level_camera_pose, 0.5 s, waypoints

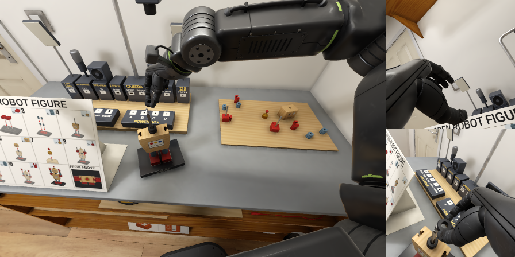R -111 248 325, -36 90 -23, -54 0 84, 12, tips 13 20 105, 13 53 106, 6 37 57, -9 34 50, -18 34 46. L -441 169 242, 1 59 80, 26 77 -58, 50, tips 13 -8 104, 17 -71 106, 3 -70 105, -11 -71 102, -23 -72 92. Base. Head -12 48. Camera 1352, 0 74 67, 100 0 0
R472562331464590477446500584012t500500500i500500500m500500500r500500500l500500500 L390542310501559580526577442050t500500500i500500500m500500500r500500500l500500500 B500500500 E500500

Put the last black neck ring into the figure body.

R470568330463590478446499584000t500507499i501493498 Lm500499500
